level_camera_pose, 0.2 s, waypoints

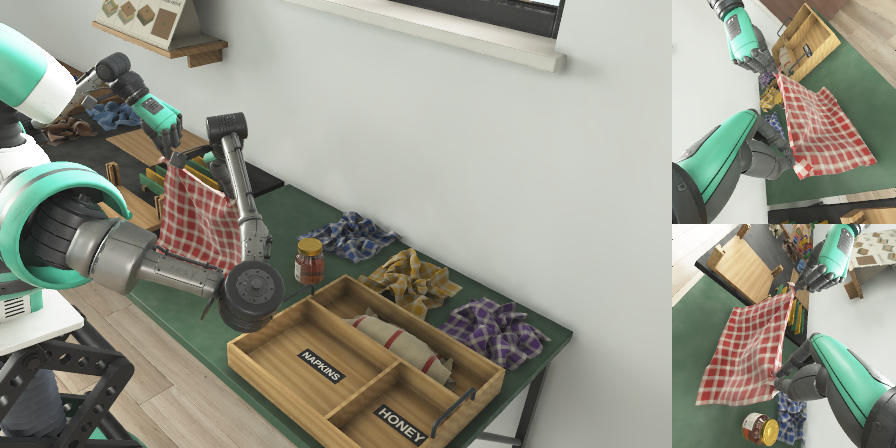R -201 629 1149, 24 96 15, -54 0 84, 0, tips 14 39 125, 16 53 126, 7 45 63, -10 43 56, -22 42 51. L -364 619 1307, 14 96 23, -85 0 53, 0, tips 15 -36 125, 18 -50 125, 6 -45 63, -10 -43 56, -22 -42 51. Base. Camera 888, 2 52 85, 100 -5 0
R450657537524596515446500584000t500500500i500500500m500500500r500500500l500500500 L409655577514596523415500553000t500500500i500500500m500500500r500500500l500500500 B500500500

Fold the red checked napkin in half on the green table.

R447654534522597513446500584000t503520492i504480492l501500500 L406651574513597521416500554000t501479492i502518492r499501500
